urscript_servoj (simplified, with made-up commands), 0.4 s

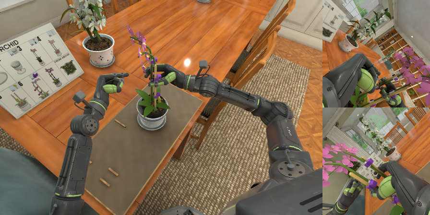R joints 53 61 -46 111 50 -23 112, 577 -170 1081, 35 93 -11, 93 -36 0, 40, tips 14 18 124, 23 77 125, 6 69 125, -10 43 56, -22 42 51. L joints 63 17 -50 78 92 -23 60, 615 -93 1105, -10 -99 8, -99 10 1, 0, tips 21 -44 80, 18 -47 124, 6 -44 74, -10 -40 66, -22 -38 60. Torso joints 339. Base. Camera 175 143 1573, 43 -42 -80, -63 -77 7
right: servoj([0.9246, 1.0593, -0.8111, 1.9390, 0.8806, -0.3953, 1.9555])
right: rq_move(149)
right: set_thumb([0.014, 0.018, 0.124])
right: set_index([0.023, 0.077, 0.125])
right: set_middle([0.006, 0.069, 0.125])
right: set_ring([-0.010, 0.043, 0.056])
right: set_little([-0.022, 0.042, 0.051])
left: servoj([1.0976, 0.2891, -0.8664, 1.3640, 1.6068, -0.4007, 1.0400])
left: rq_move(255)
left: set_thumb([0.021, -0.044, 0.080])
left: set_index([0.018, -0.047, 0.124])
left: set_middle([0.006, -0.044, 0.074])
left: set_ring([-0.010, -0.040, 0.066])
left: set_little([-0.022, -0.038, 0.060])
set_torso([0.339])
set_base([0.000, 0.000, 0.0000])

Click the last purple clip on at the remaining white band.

right: servoj([0.9296, 1.0612, -0.8124, 1.9409, 0.8843, -0.4000, 1.9538])
right: rq_move(189)
right: set_thumb([0.017, 0.035, 0.121])
right: set_index([0.023, 0.070, 0.125])
right: set_middle([0.006, 0.060, 0.122])
right: set_little([-0.021, 0.041, 0.051])
left: servoj([1.0974, 0.2899, -0.8670, 1.3659, 1.6053, -0.3999, 1.0422])
left: set_thumb([0.021, -0.045, 0.080])
left: set_index([0.017, -0.047, 0.125])
left: set_little([-0.022, -0.038, 0.061])
set_base([0.000, 0.000, 0.0001])
